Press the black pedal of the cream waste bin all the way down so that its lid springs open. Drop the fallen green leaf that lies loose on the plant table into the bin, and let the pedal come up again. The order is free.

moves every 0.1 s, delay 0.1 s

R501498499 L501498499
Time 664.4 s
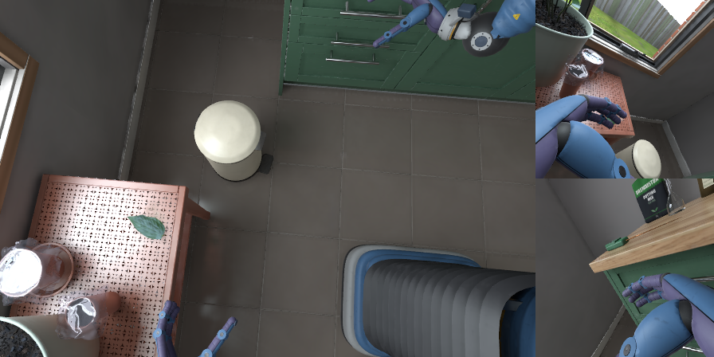C578 R563664380406533495495500600116t515473639i523611642m506611642r489611637e668540366 L469664218523527593593467487116t515527639i523389642m506389642r489389637e564713108

Li499500500m500502500
Li497500500m499521499r500512501
Li495500500m498554482r499550491
Li494500500m500566458r500572464
Li495500500m502548444r502560437
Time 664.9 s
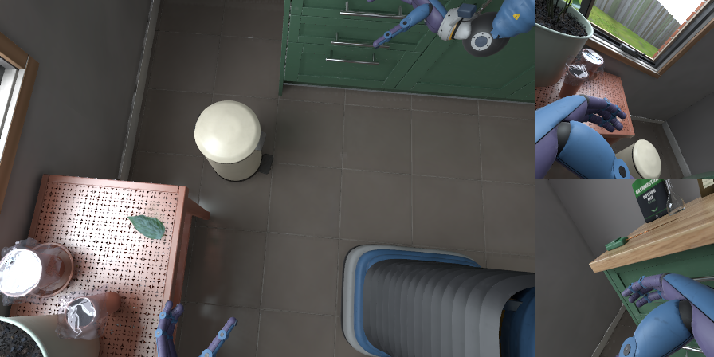C578 R563664380406534495495501600116t515473639i523611642m506611642r489611637e668540366 L469664218523527593593467487102t515527639i519389642m504432631r489426633e564713108

Lr502527446
Lr502506477
Lm500501495r501500492
Lt500499500i500501500
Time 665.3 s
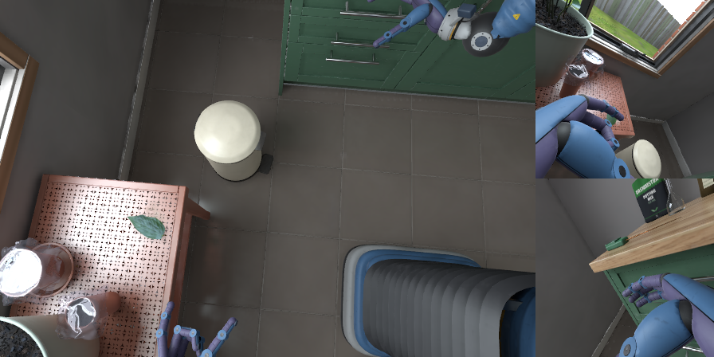C578 R563664380406534495495501600116t515473639i523611642m506611642r489611637e668540366 L469664218523527593593467487085t515527639i515389642m506465583r491469574e564713108

L498502502499498500500t500496501i500504500
L493507507497494500500t500493502i500507500
L488513513495490500500t500490502i500509500
L485519517493486501500t500489502i500510500
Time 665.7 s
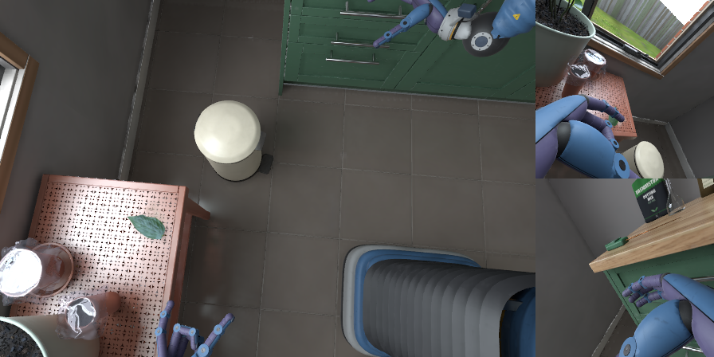C578 R563664380406534495495501600116t515473639i523611642m506611642r489611637e668540366 L467666219519529594594466491079t515524640i515393642m506466581r491469570e563713109

L483522520492484501500t500491504i500511500e497501515
L482523521491483501500t500489501i500511500e491496510
L481522521491483501500t500490500i500505500m500500499e488493509
L482523522491483501500t500479502i501516500m500500496r500499497e484489508
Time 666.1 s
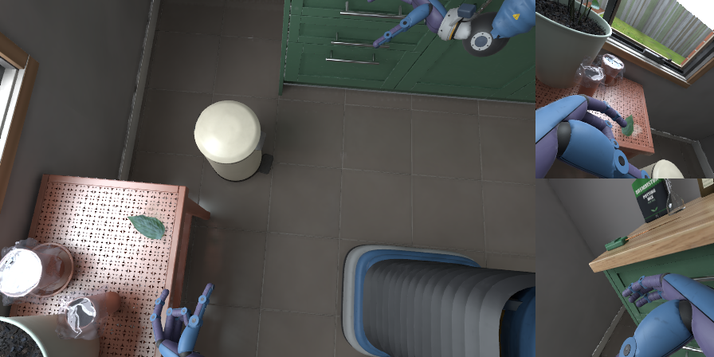C578 R563664380406534495495501600116t515473639i523611642m506611642r489611637e668540366 L457678229496542591593468519055t515507644i515409642m506466581r491469570e561712116

L482522522491483501500t500503498i500502500m501500500r500499500e479485507
L482523522491482501500t500505496m500500501r500500501e476483509
L481523522491482500500e474481514
L481522522491483500500t500501499e475482522
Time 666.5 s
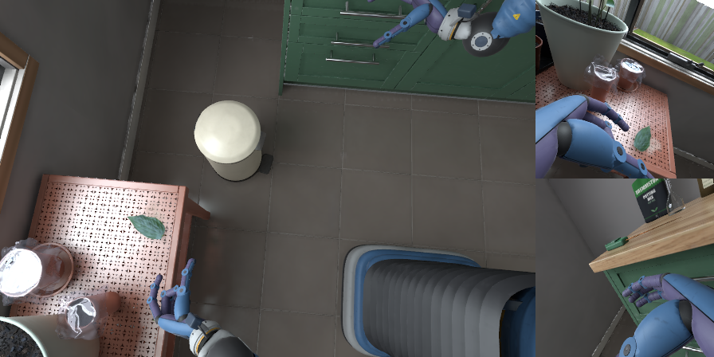C578 R563664380406534495495501600116t515473639i523611642m506611642r489611637e668540366 L449688237476551582586472543051t515505643i515413642m507466580r491468570e554707117

L481522522491483501500e483488534
L481523522491483501500e490494545
L481522524491483501500e493494551
L481523523491483501500e493491553
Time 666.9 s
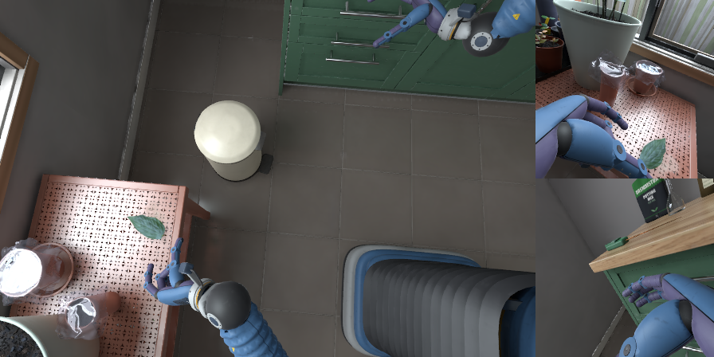C578 R563664380406534495495501600116t515473639i523611642m506611642r489611637e668540366 L439699246456561566573480566053t515506642i515412642m506466580r491469571e546702130

L481524523491483500500e492486554
L480524524492484500500e485476550
L480525523492485501500e478466545
L479527520492486501500e477461545
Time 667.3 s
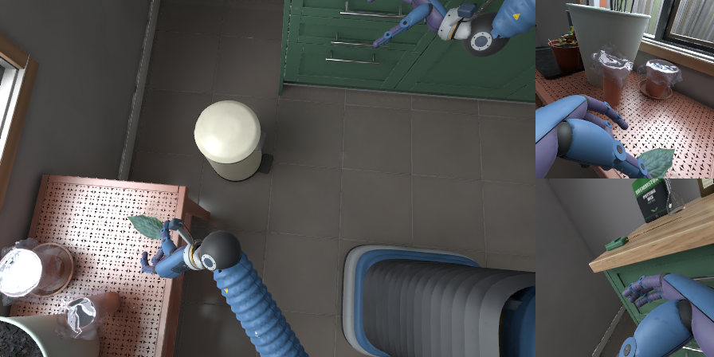C578 R563664380406534495495501600116t515473639i523611642m506611642r489611637e668540366 L429710256442568546555490583053t515506642i515412642m506466580r491469571e542696151

L480529518494488500500e480460545
L481531516496491500500e483459544
L483526510497495500500e488464538
L488517505498497499500e494474529
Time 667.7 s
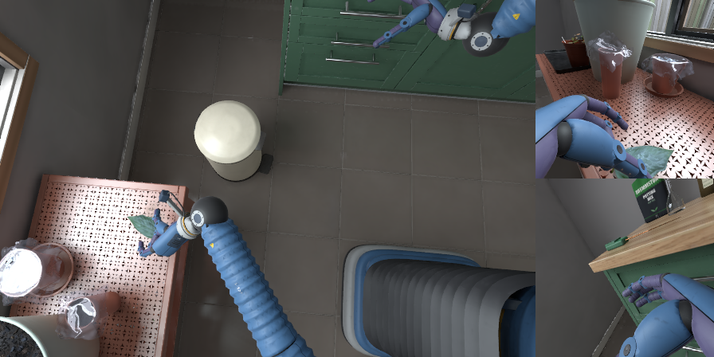C578 R563664380406534495495501600116t515473639i523611642m506611642r489611637e668540366 L420724263435570529539499592053t515506642i515412642m506466580r491469571e533679169

L494508502e498485520
L499502500e500494511
hold
hold
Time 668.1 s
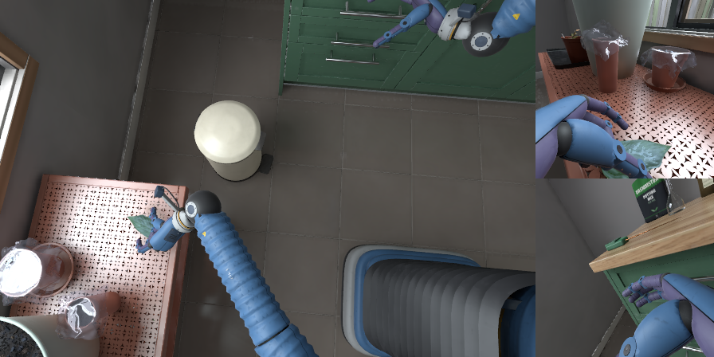C578 R563664380406534495495500600116t515473639i523611642m506611642r489611637e668540366 L416730264434571525536500593053t515506642i515412642m506466580r491469571e531672175

hold
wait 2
L501496500
hold
L501496499
